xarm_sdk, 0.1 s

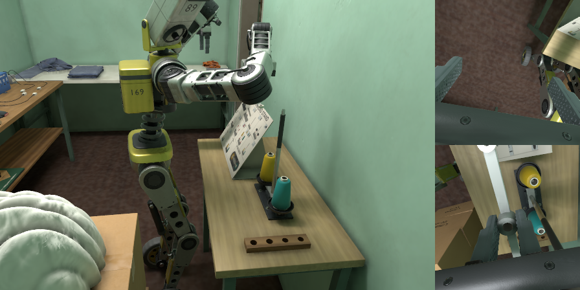R 329 -224 383, 0 1 -100, 98 -18 0, 22. L 313 463 436, 0 0 -100, 0 -100 0, 110. Base. Camera -92 -1166 689, 26 86 -44, 96 -28 2
right.set_servo_cartesian([329.3, -223.6, 382.6, -179.9, -0.4, 79.4])
right.set_gripper_position(171)
left.set_servo_cartesian([313.3, 462.7, 436.3, 180.0, 0.0, 0.0])
left.set_gripper_position(850)
base.move(0.0, 0.0, 0.0)

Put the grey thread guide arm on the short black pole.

right.set_servo_cartesian([338.8, -274.4, 396.6, -179.8, -0.2, 80.0])
right.set_gripper_position(1)
left.set_servo_cartesian([313.2, 462.6, 436.1, 180.0, 0.0, 0.0])
base.move(0.0, -0.1, 0.0)
